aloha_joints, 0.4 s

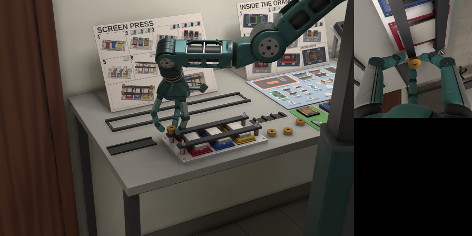R joints -85 36 53 -29 -96 -79, 151 482 922, -18 5 -98, -94 30 19, 40, tips 0 -28 152, 24 14 153, -25 14 152. Torso joints 822. Base. Camera -1078 469 1596, 89 0 -46, 0 -100 1
[-1.483, 0.636, 0.918, -0.501, -1.668, -1.372, 0.27, 0.000, -0.028, 0.152, 0.024, 0.014, 0.153, -0.025, 0.014, 0.152, 0.822, 0.000, 0.000, 0.000]

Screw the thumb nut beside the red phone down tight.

[-1.476, 0.547, 1.074, -0.424, -1.317, -2.173, 0.27, 0.000, -0.029, 0.152, 0.024, 0.014, 0.153, -0.024, 0.014, 0.152, 0.822, 0.000, 0.000, 0.000]
